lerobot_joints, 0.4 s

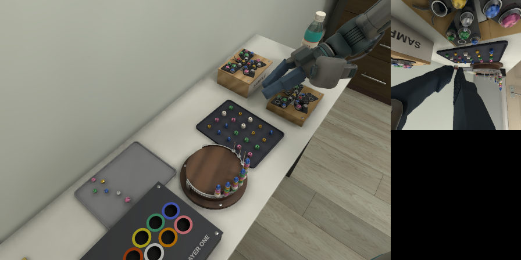R joints 66 59 90 61 71 -138, 437 -408 79, 66 55 -51, -55 82 17, 7. Torso joints 103. Base. Camera 410 145 565, 25 -58 -78, -92 -39 0
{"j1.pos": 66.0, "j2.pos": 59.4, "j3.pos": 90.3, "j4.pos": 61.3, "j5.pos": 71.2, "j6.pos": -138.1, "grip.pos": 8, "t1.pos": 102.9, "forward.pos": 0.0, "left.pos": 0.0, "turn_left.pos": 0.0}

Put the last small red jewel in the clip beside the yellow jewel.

{"j1.pos": 72.2, "j2.pos": 63.0, "j3.pos": 82.9, "j4.pos": 57.9, "j5.pos": 74.3, "j6.pos": -135.9, "grip.pos": 9, "t1.pos": 102.9, "forward.pos": -0.1, "left.pos": -0.2, "turn_left.pos": 0.0}
